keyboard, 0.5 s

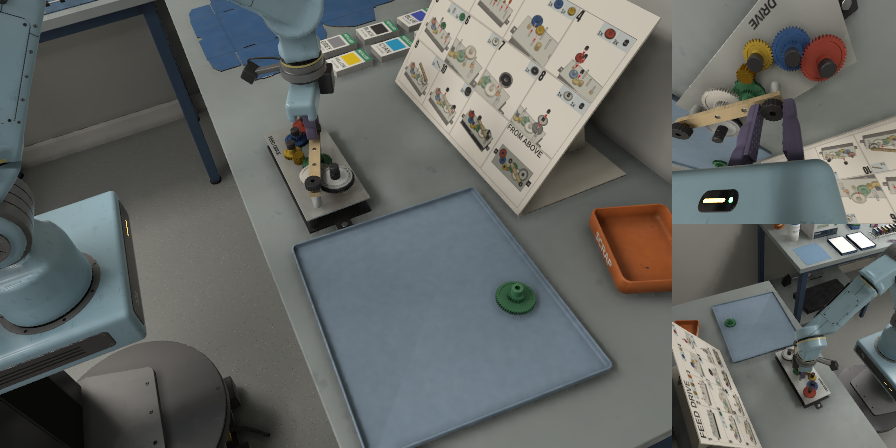R -100 504 705, 0 100 0, 7 0 100, 23. Base. Camera 589, -9 73 68, 99 12 0

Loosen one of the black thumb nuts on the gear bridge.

> a9 r1 s6 q61 x10
